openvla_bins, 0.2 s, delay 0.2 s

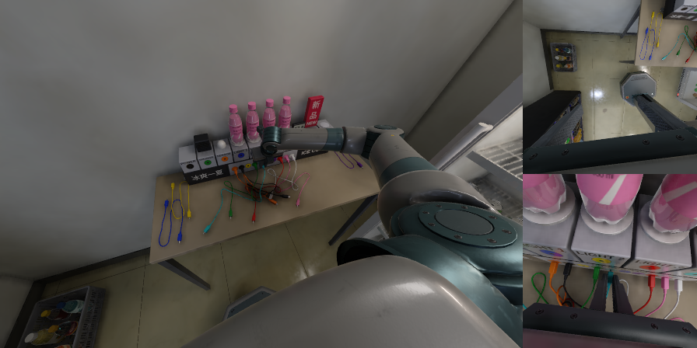R 7 -47 857, -12 30 95, 95 -23 20, 12. L -583 97 151, 8 71 70, 88 -38 28, 128. Base. Head -27 50. Camera 684, 0 -65 -76

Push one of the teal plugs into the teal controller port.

127 127 129 128 127 128 0 128 128 128 128 128 128 255 128 128 128 128 128
